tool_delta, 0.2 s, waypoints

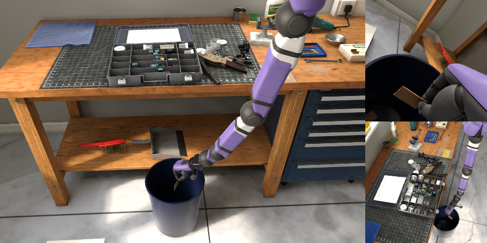R -20 1193 994, -9 100 2, -88 -9 47, 0, tips 16 44 121, 17 56 121, 7 33 71, -8 29 64, -18 31 57. Camera 1594, 0 64 77, 100 0 0

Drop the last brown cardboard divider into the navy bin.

R500500503500500500501t502511495i501492497m500500499r499500500l502500501
